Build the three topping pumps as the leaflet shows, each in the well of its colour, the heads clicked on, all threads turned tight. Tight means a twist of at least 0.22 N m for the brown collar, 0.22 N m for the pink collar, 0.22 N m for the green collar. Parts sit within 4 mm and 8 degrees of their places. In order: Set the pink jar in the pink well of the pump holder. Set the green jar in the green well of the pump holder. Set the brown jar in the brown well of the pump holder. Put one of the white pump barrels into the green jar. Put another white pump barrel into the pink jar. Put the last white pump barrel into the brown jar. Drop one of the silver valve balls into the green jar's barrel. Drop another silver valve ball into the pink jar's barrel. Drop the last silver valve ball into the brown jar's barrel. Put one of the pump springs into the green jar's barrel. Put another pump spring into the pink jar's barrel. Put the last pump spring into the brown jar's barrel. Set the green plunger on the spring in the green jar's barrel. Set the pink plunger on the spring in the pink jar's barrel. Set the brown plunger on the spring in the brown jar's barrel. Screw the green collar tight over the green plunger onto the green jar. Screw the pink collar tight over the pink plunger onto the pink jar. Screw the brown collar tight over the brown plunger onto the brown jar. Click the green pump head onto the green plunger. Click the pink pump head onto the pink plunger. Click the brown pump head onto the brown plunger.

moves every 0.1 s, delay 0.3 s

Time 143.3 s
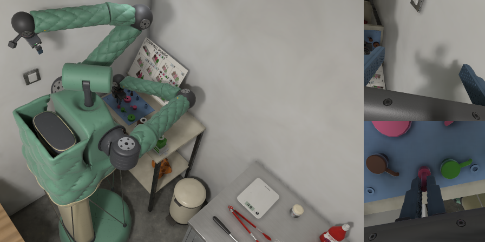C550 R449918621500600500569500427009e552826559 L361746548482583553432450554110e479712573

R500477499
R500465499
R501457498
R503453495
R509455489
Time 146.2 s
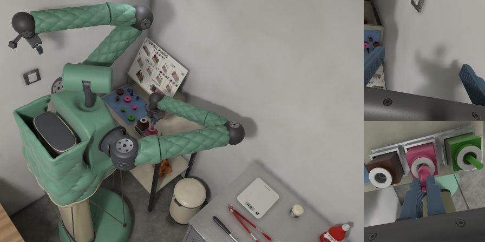C550 R510887558500600500569500427009e607802485 L361746548482583553432450554110e479712574

R497499502
hold
R497499501
hold
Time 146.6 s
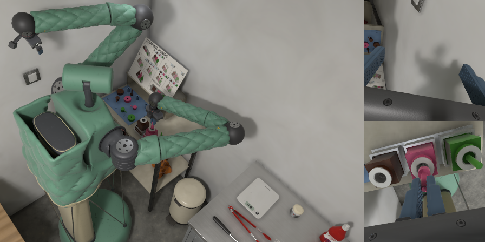C550 R510887558500600500569500427009e607802485 L361745547482583553432450554110e479712574

hold
R499502500
R499505500
R499508500
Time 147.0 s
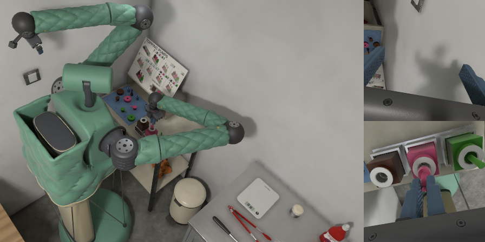C550 R510887559500600500569500427009e607802486 L361746548482583553432450554110e479712574

R499509501
R499508501
R498505501
R498503501
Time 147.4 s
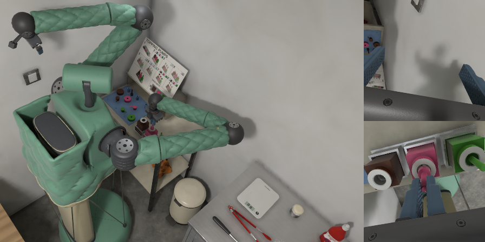C550 R510891559500600500569500427009e607804486 L361746547482583553432450554110e479712574

R499503501
R499503500
R499503500
R498502500
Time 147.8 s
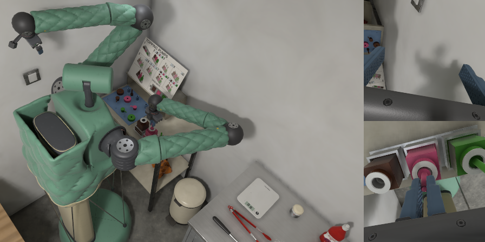C550 R510893559500600500569500427009e606806487 L361746548482583553432450554110e479712574

hold
hold
hold
R499498499500500500510
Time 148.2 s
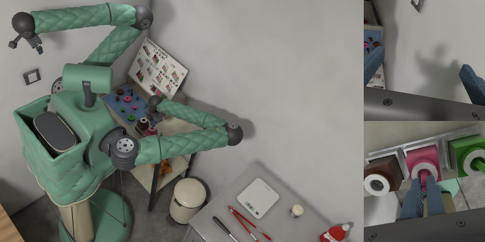C550 R510894559500600500569500427009e606807487 L361746548482583553432450554110e479712574

hold
hold
hold
R498496501
R498489501
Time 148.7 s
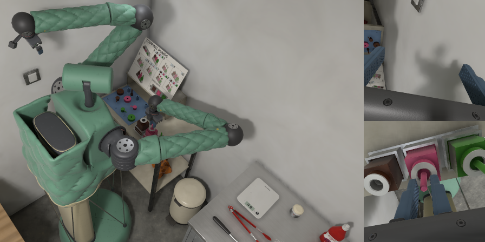C550 R510894559500600500569500427019e607807486 L361746547482583553432450554110e479712574

R497480502
R496473505e498482503
R492477515501500499504
R487490529
R481504541501500498500
